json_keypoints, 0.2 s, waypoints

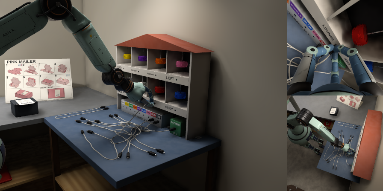R 713 -54 132, 83 1 -56, 29 -86 42, 3, tips 0 -12 145, 3 0 144, -12 6 145. Base. Camera -17 -975 454, 58 78 -24, 80 -59 1
{"arm": {"points": [613.9, -54.9, 198.6, 710.2, -44.2, 126.8, 716.8, -63.7, 136.4], "thumb": [0.0, -12.4, 144.7], "index": [2.5, 0.3, 143.8], "middle": [-11.8, 5.8, 144.8]}, "base": [0.0, 0.0, 0.000]}

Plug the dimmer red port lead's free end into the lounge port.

{"arm": {"points": [621.7, -65.0, 194.4, 716.9, -47.4, 122.5, 725.0, -66.8, 132.2], "thumb": [0.0, 2.6, 136.7], "index": [-13.7, -8.5, 130.6], "middle": [9.1, -5.2, 131.8]}, "base": [-0.1, 0.0, 0.000]}
